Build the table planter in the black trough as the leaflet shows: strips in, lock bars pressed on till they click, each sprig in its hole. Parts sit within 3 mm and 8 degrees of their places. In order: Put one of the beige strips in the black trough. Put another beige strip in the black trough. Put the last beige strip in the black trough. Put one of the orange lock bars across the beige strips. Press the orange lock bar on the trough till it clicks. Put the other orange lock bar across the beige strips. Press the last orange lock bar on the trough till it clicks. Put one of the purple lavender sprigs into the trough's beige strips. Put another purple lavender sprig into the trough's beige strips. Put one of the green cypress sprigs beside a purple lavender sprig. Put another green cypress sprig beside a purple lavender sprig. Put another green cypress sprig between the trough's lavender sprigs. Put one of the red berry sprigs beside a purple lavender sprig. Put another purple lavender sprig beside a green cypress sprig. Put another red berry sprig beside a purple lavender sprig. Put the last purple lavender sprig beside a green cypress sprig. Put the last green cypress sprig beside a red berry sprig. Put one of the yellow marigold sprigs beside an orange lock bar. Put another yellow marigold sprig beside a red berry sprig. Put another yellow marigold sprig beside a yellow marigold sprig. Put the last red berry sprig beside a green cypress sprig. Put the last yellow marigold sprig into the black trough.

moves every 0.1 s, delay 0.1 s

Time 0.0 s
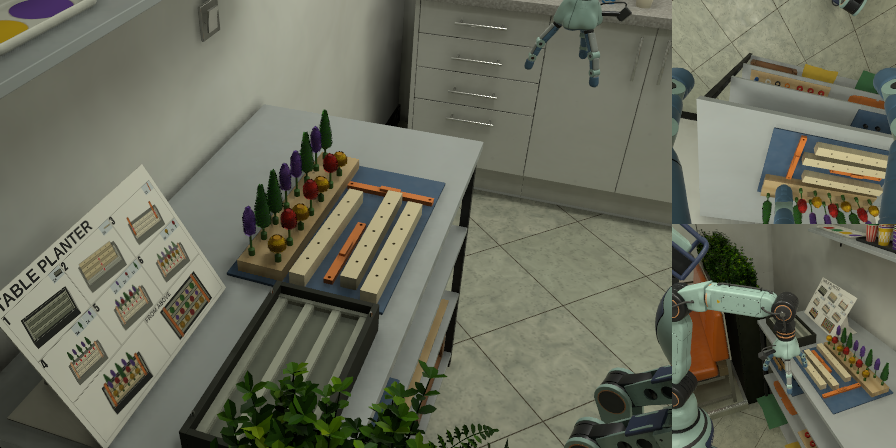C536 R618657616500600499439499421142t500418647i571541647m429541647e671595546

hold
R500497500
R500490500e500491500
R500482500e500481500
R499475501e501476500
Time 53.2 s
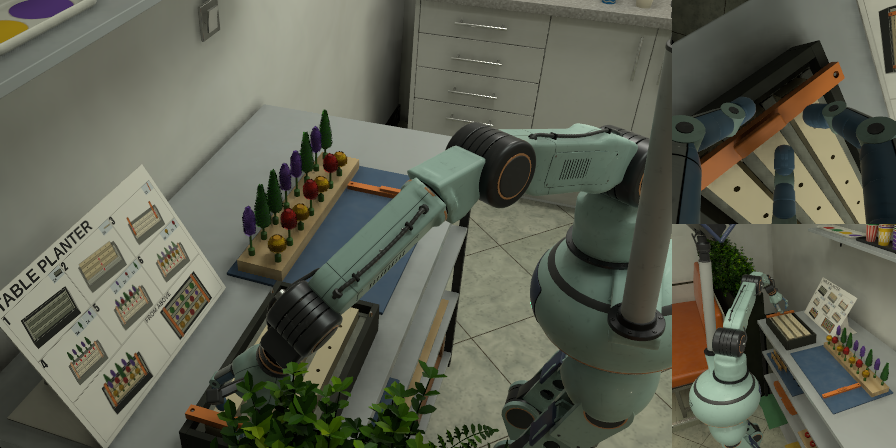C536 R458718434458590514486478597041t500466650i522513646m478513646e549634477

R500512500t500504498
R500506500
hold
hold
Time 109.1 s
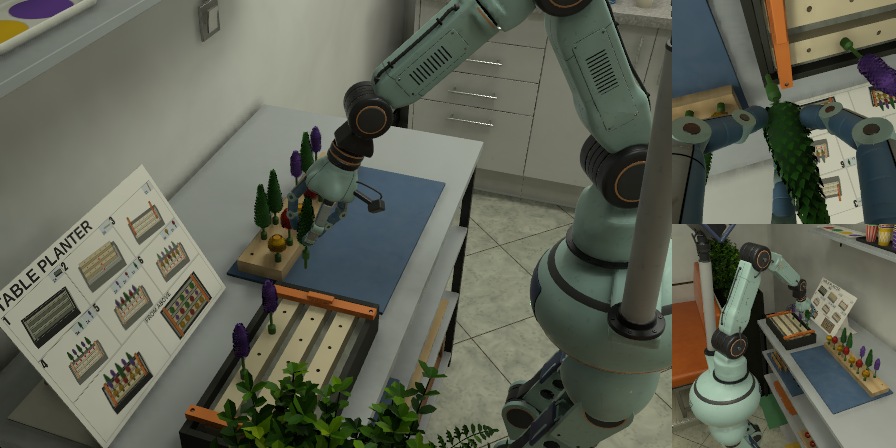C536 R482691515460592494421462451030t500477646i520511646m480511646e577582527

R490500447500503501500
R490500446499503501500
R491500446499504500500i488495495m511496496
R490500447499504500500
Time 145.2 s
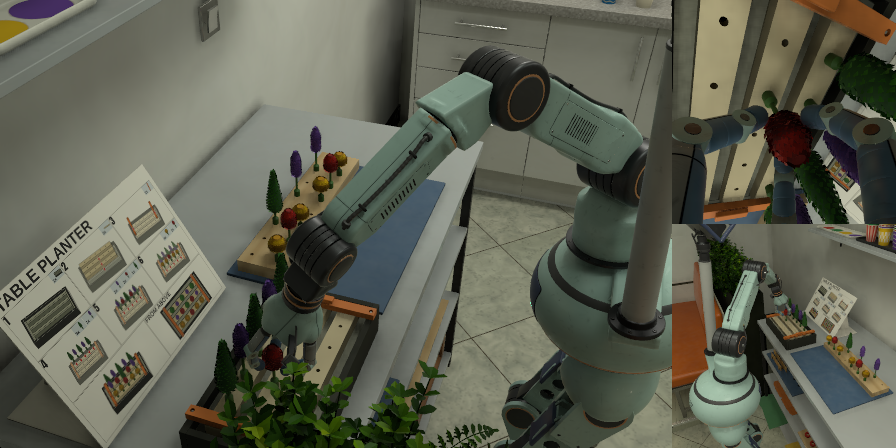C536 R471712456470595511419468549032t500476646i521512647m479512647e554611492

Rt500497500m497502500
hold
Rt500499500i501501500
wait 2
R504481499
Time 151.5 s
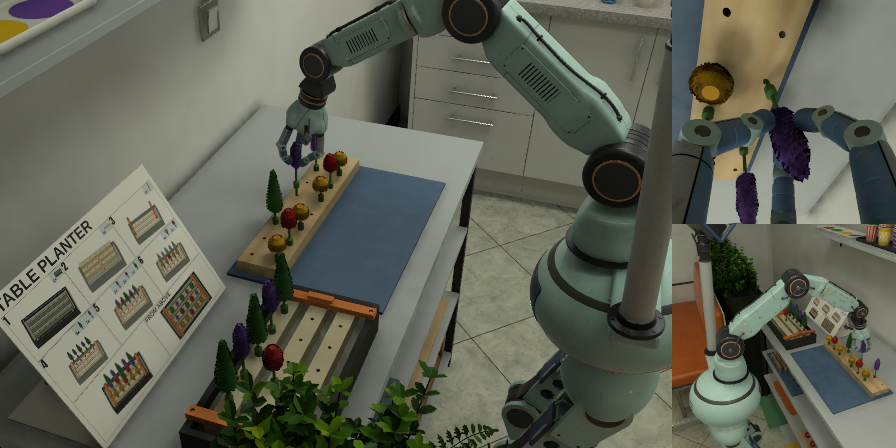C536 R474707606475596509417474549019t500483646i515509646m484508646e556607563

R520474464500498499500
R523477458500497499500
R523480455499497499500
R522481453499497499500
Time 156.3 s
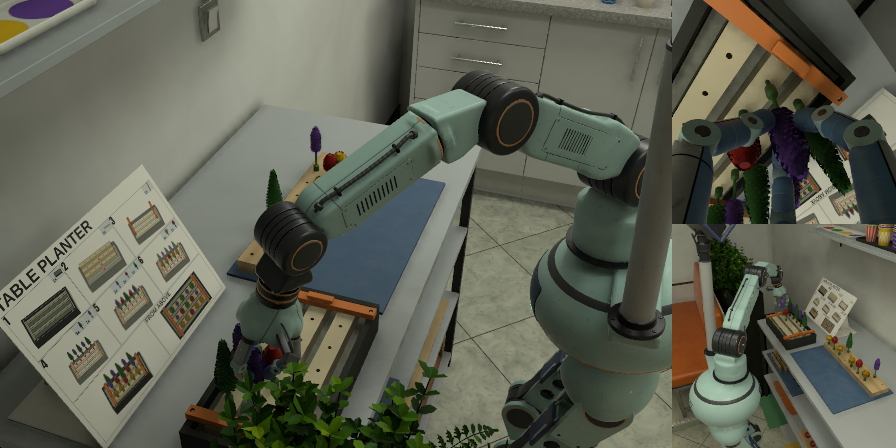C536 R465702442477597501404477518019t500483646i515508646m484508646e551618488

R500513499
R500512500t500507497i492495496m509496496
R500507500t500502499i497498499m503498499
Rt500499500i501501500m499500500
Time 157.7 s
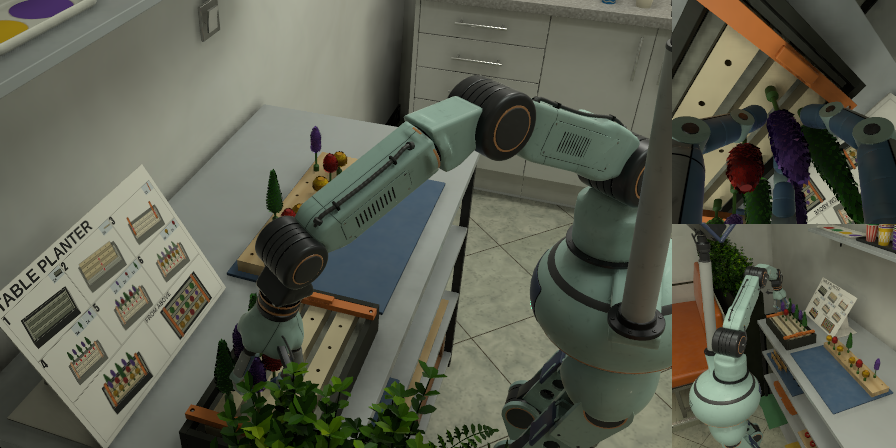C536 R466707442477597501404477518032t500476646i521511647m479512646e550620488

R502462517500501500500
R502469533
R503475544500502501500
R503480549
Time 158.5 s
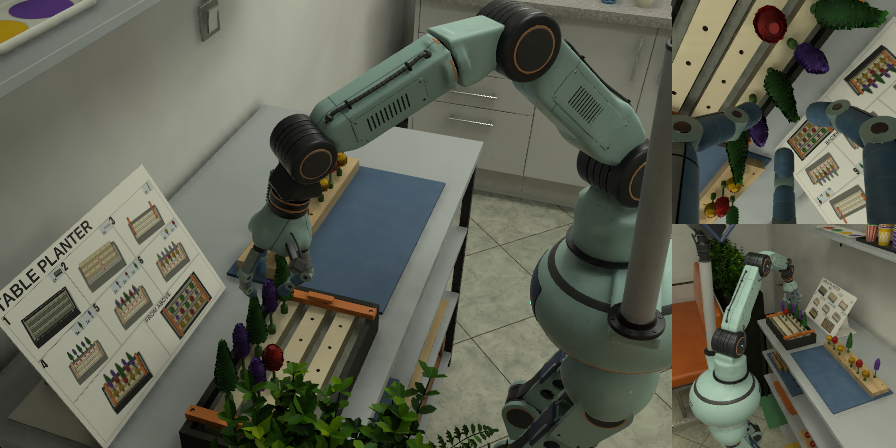C536 R467684474474597502406474522042t500471646i525514647m475515647e559598506

R504491552500502501500
R504494552500502501500
R504498553501503501500
R503501553501503501500
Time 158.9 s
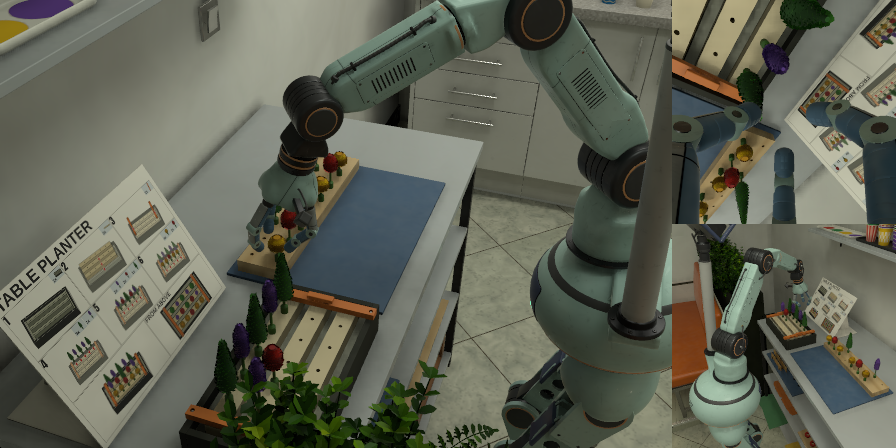C536 R469681497472596503407473525042t500471646i525514647m475515647e565591517

R503505553501502501500
R503510552501502501500
R503516550500502502500
R503521549500502502500
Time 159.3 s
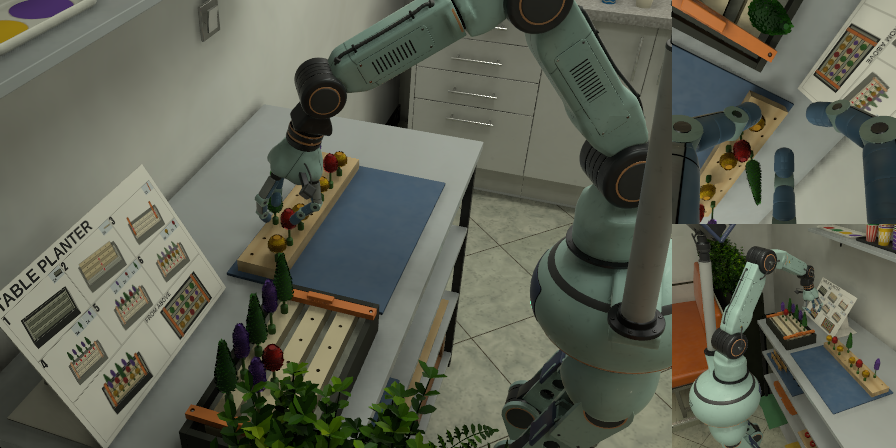C536 R470683517471596504408471528042t500471646i525514647m475515647e568588526

R503525547501503501500
R503528545501502501500
R503529544500502502500
R503529545500502502500
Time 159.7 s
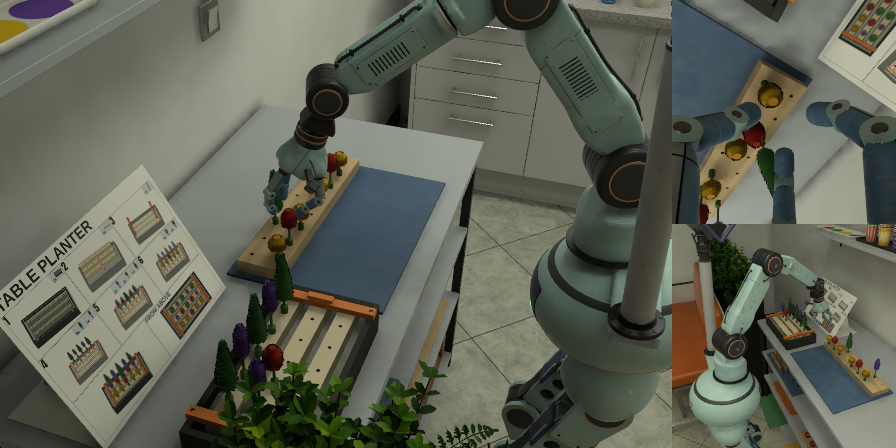C536 R471693538469595505410469531042t500471646i525514647m475515647e566589533

R503529545500502502500
R502527541501502501500
R501517526501502501500
hold
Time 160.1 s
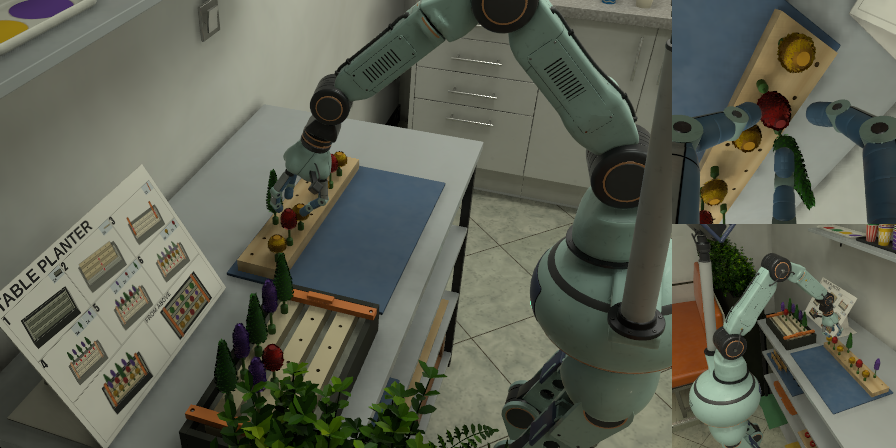C536 R472706558467594506412467533042t500471646i525514647m475515647e562593541

R501500500
hold
R500502500
R499512500
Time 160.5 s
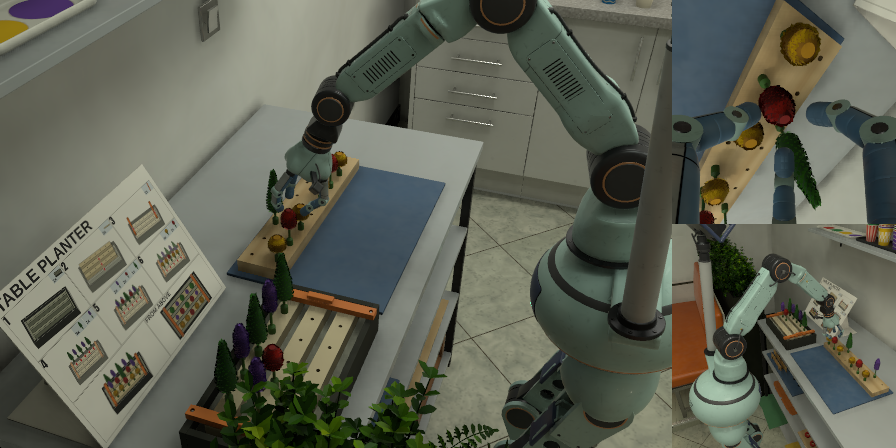C536 R473707560466594507412466534042t500471646i525514647m475515647e562594542

R498522499500500499500
R497524500
R497521500
R498512500
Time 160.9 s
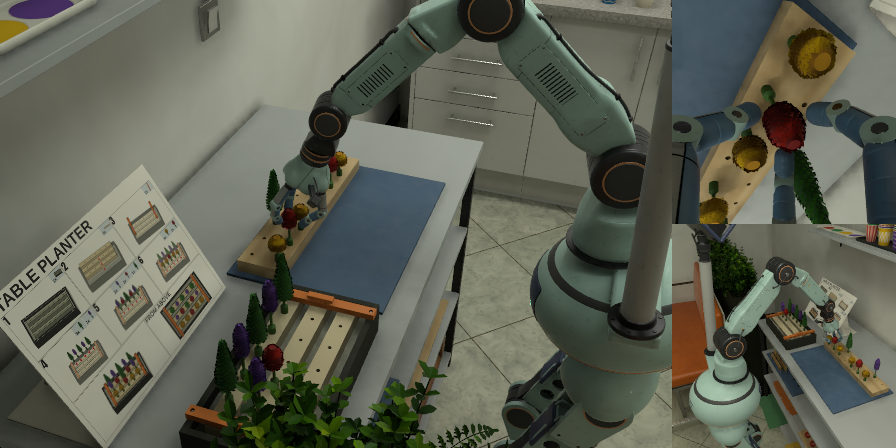C536 R472715560467594507412467534042t500471646i525514647m475515647e557598543

R499504500
hold
Rt500504500i495497500m504497500
hold
Rt500504500
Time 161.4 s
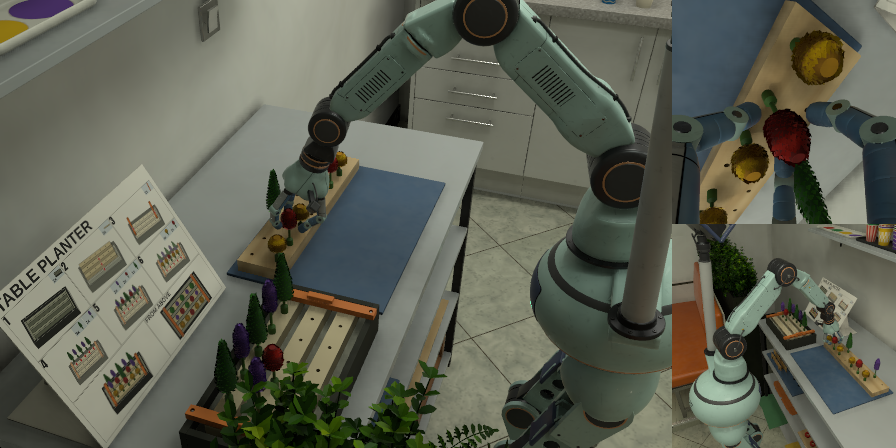C536 R471718560467594507412467534042t500471646i525514647m475515647e556600543

Rt500504500i495497500m504498500
Rt500504500i495497500m504498500
Rt500504500i499500500m502499500
Rt500501499i497498498m503498498
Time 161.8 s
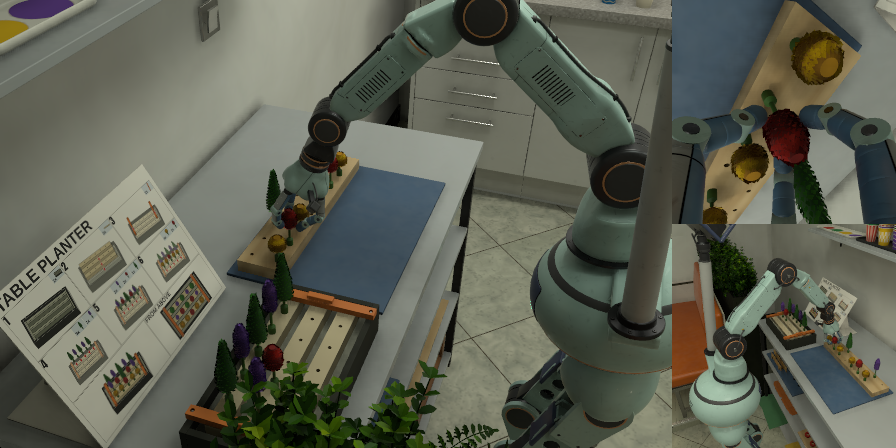C536 R471718560467594507412467534031t500476647i519511647m479512647e556599543

Rt500504498i492496496m508496496
Rt500507497i488493494m511494495
Rt500508497i488494495
Rt500508497m511494496
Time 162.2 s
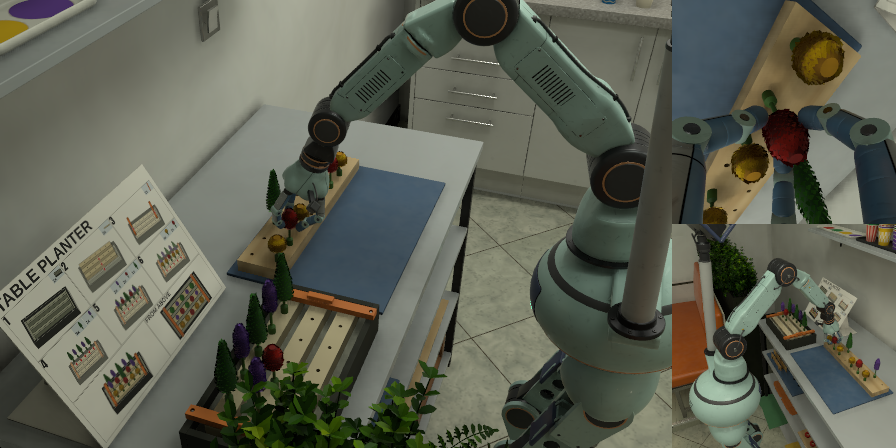C536 R471718560467594507412467534029t500477646i519510646m480511646e556600543

hold
Rm511495495
hold
hold
R500487500
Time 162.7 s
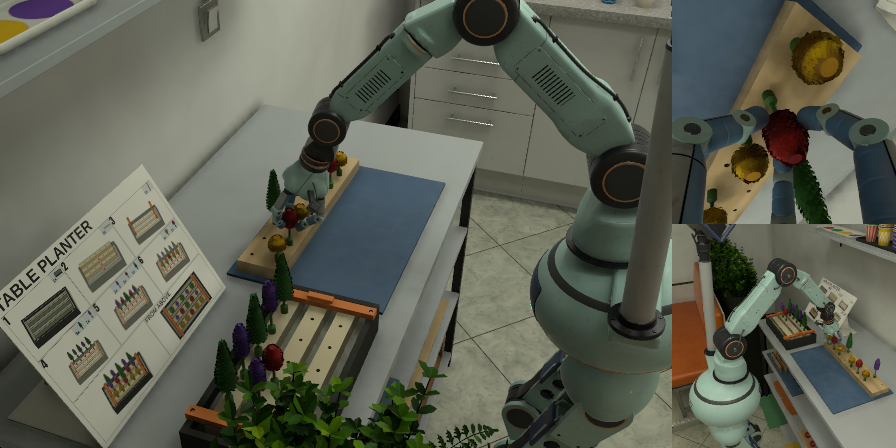C536 R471718560467594507412467534028t500477646i518510646m480511646e556600543

R501473498
R507467486
R513470473500502500500
R518474463500503499500
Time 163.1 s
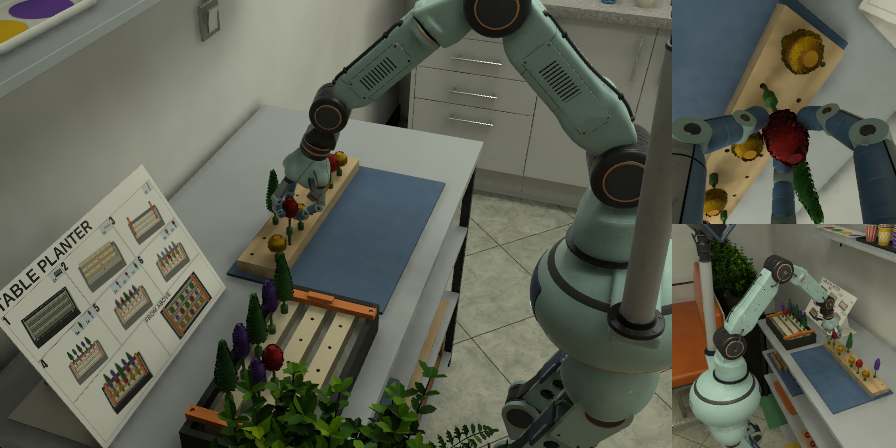C536 R473709557467594506412466534028t500477646i518510646m480511646e561594541

R520476457500503499500
R520479454499503499500
R519481452499503499500
R515487449500503499500
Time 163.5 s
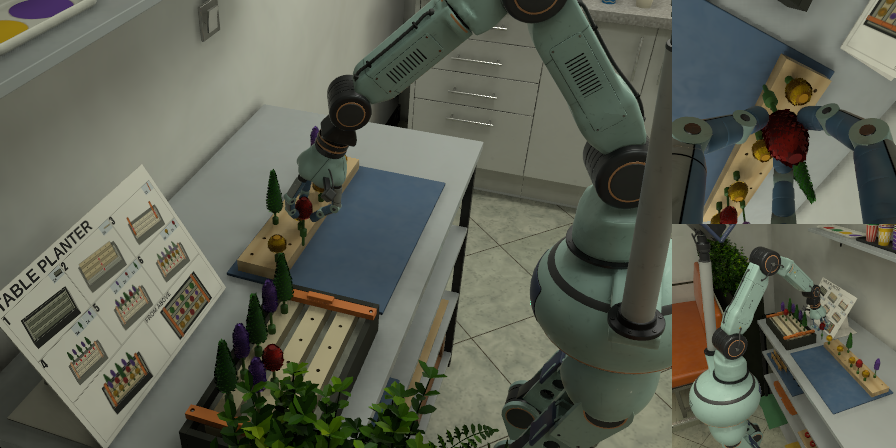C536 R481698539467594508414467538028t500477646i518510646m480511646e571586533

R512492446500503499500
R507497446499503499500
R501499445499504500500
R496500445499504499500
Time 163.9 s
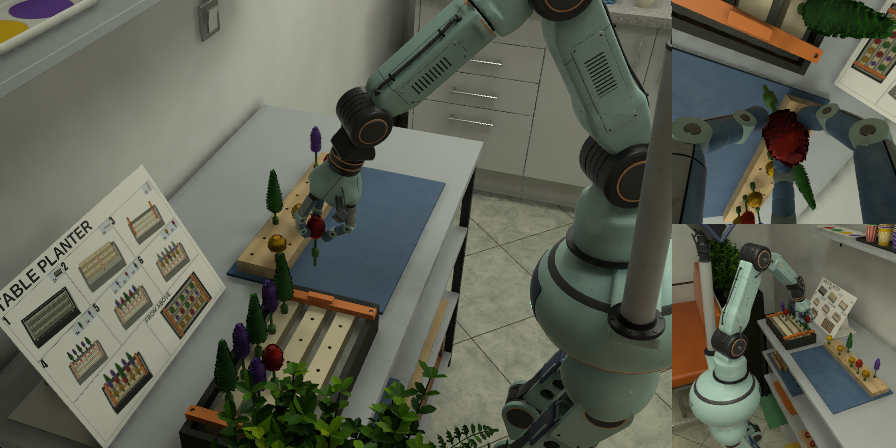C536 R486694516469594509415468542028t500477646i518510646m480511646e576583525

R492500445499503499500
R489501445500503500500
R488502449500503500500
R491512462
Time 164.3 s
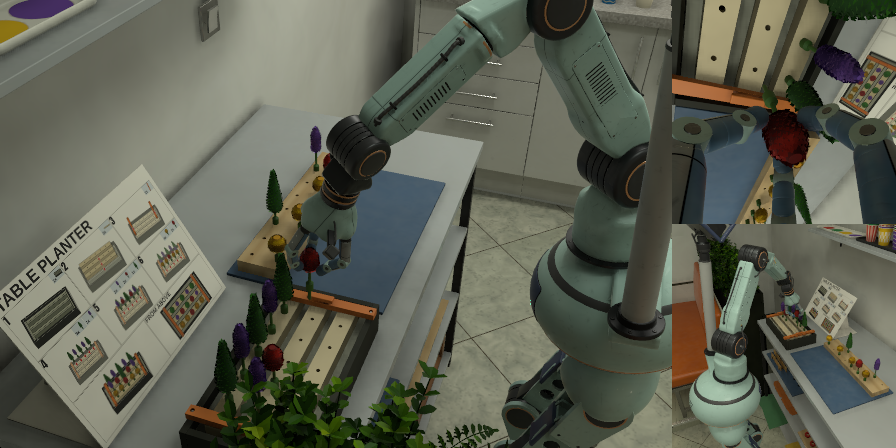C536 R483694492470595511418468547028t500477646i518510646m480511646e570587514

R494521478499501500500
R497516492
hold
R501500501
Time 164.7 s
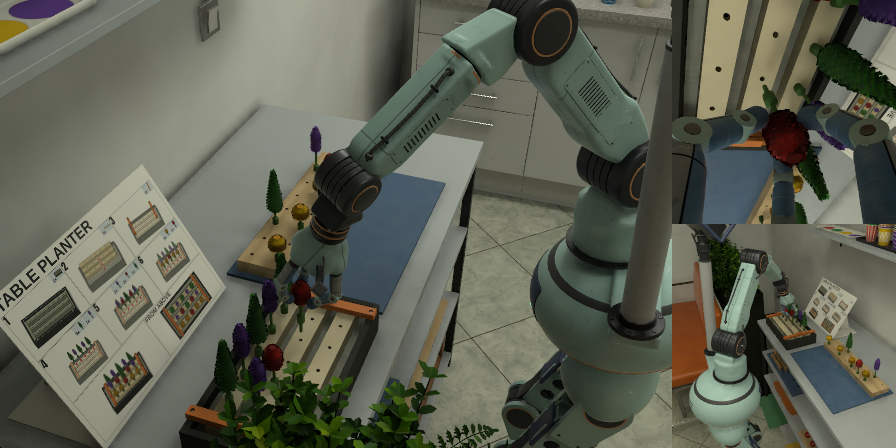C536 R480700481471595512419469549028t500477646i518510646m480511646e565593508

hold
R500501500
R499505499499500499500
R498509498498500497500
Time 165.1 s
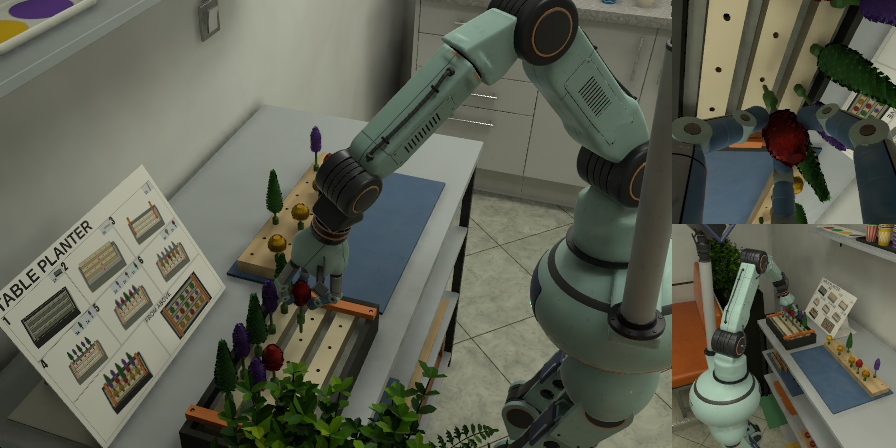C536 R481700481470595511419469549028t500477646i518510646m480511646e565593508

R498509500
R499508502
R500506503
R499505502
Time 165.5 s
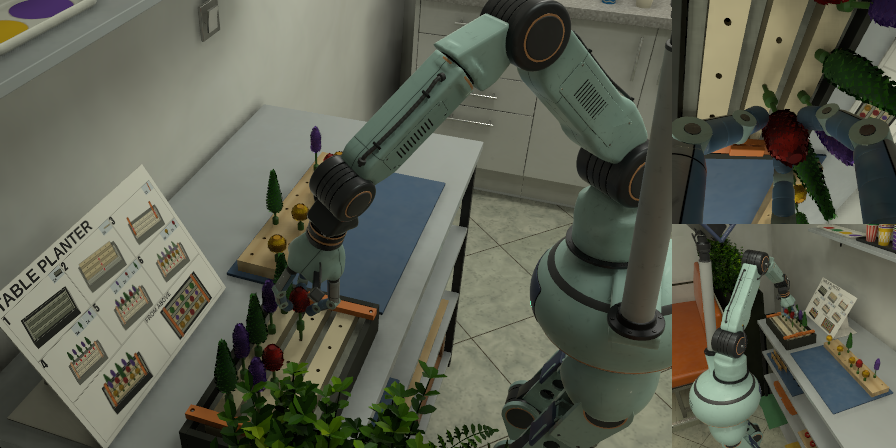C536 R480703481473596510418472549028t500477646i518510646m480511646e562595507

R499504501
R500504501
R500503501
hold
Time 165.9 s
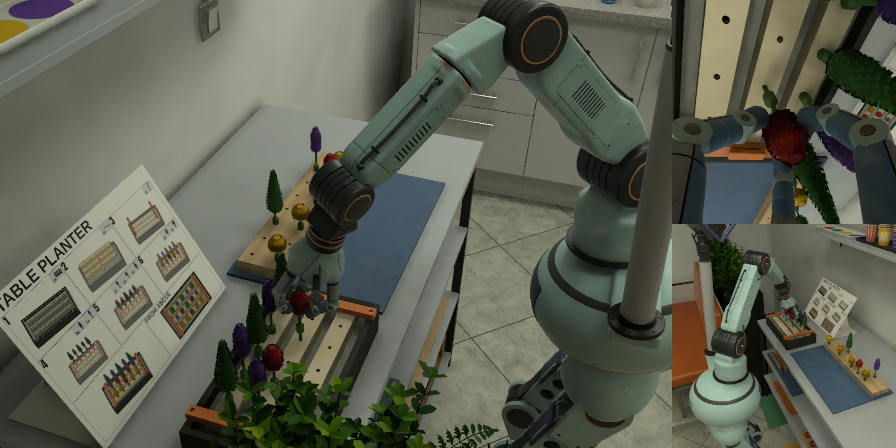C536 R480705482473596510418472549028t500477646i518510646m480511646e562596507

R500500500
hold
R500501500
R500505500
R500510499
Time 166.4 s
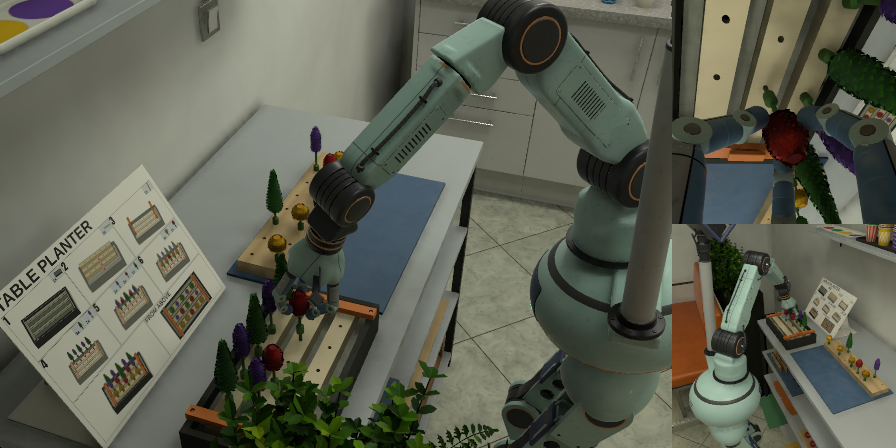C536 R480706482473596510418472549028t500477646i518510646m480511646e561596507

R500513499
R500512500t500506497i492496496m508496497
R500507500t500502499i497499499m503499499
Rt500499500i501500500m499500500
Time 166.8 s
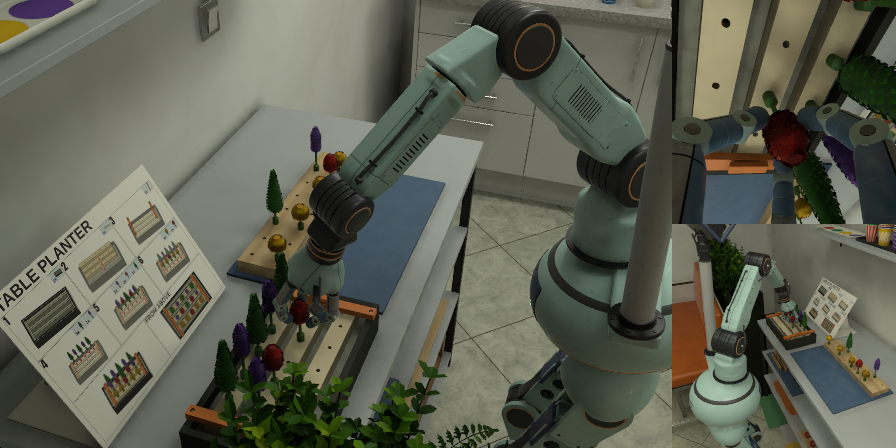C536 R480711482473596510418472549028t500478646i518510646m480511646e560598506

Rt500496500i503501500m497501500
Rt500495500i503502500m497501500
hold
Rt500499500i503502500
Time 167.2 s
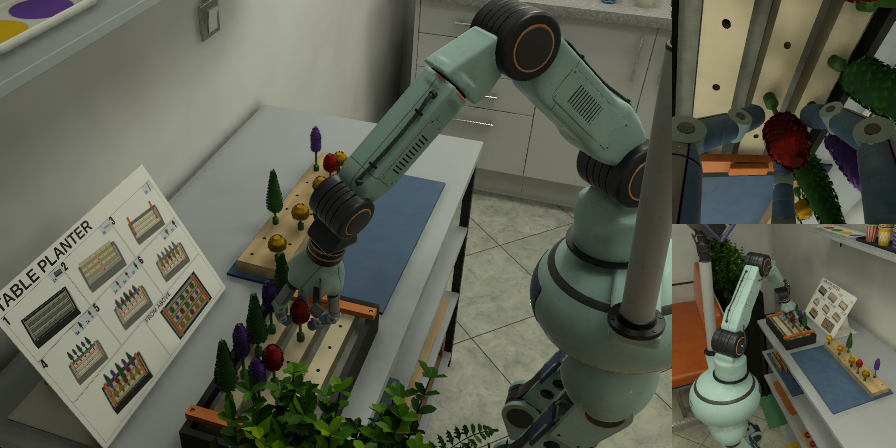C536 R480712482473596510418472549035t500473646i521512646m477512646e559598506

Rt500500501m499501500
R500500500t500500501i502501500
Ri501501500
Rt500499500
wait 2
R503481500
R507465503t500501500
